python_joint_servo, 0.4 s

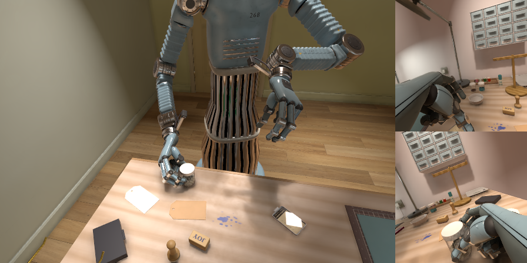R joints -11 26 -6 90 -138 1 -132, 487 -285 33, 51 70 -50, 82 -58 4, 42, tips 15 63 127, 27 121 128, 7 121 128, -10 64 58, -22 62 51. L joints 46 37 -60 117 -1 -66 99, 537 -51 220, 16 -49 -86, -99 -2 -17, 65, tips 17 -49 128, 26 -130 128, 7 -130 127, -9 -63 71, -21 -61 62. Torso joints 431. Camera 1007 -287 591, -80 8 -60, 13 99 -5
right.servo_j([-0.185, 0.448, -0.100, 1.562, -2.410, 0.022, -2.304])
right.gripper.move(0.042)
right.move_thumb(0.015, 0.063, 0.127)
right.move_index(0.027, 0.121, 0.128)
right.move_middle(0.007, 0.121, 0.128)
right.move_ring(-0.010, 0.064, 0.058)
right.move_little(-0.022, 0.062, 0.051)
left.servo_j([0.799, 0.637, -1.042, 2.040, -0.013, -1.155, 1.732])
left.gripper.move(0.065)
left.move_thumb(0.017, -0.049, 0.128)
left.move_index(0.026, -0.130, 0.128)
left.move_middle(0.007, -0.130, 0.127)
left.move_ring(-0.009, -0.063, 0.071)
left.move_little(-0.021, -0.061, 0.062)
torso.move(0.431)

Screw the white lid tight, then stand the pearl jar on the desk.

right.servo_j([-0.185, 0.447, -0.101, 1.561, -2.410, 0.020, -2.303])
right.gripper.move(0.062)
right.move_thumb(0.016, 0.050, 0.128)
right.move_index(0.026, 0.128, 0.127)
right.move_middle(0.007, 0.128, 0.127)
right.move_ring(-0.009, 0.063, 0.066)
right.move_little(-0.020, 0.060, 0.058)
left.move_thumb(0.017, -0.048, 0.128)
left.move_index(0.025, -0.130, 0.128)
left.move_middle(0.006, -0.130, 0.127)
left.move_ring(-0.010, -0.063, 0.071)
left.move_little(-0.020, -0.061, 0.062)
